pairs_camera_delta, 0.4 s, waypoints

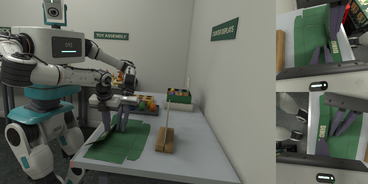R -143 170 906, 0 88 48, 98 10 -19, 0. L -84 180 940, -15 94 -29, -97 -9 21, 17. Base. Camera 1200, 5 -97 -24

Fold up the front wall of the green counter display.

R: position x=+6 y=-38 z=-11 rotation rx=-5.0 ry=+1.2 rz=+1.4 | L: position x=-2 y=+13 z=+7 rotation rx=+1.4 ry=+0.1 rz=+0.5 grip=+1 | base forward=+0 left=+0 turn_left=+0.0
